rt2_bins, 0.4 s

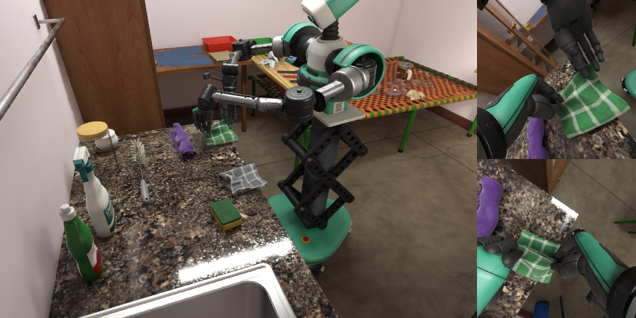R 456 -60 200, 18 71 -68, 0 -69 -72, 0, tips 14 40 124, 21 51 126, 4 48 126, -12 46 122, -28 49 110. L 544 -33 196, 0 -1 -100, 1 100 -1, 0, tips 15 -39 124, 22 -51 126, 4 -48 126, -13 -47 122, -28 -49 110. Base. Camera 803 1080 826, -27 -77 -57, -94 34 -1

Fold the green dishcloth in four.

0 128 128 127 128 128 128 255 128 128 128 128 128 128 128 128 128 128 128 128 128 128 128 128 127 128 128 129 128 255 128 128 128 128 128 128 128 128 128 128 128 128 128 128 128 128 128 128
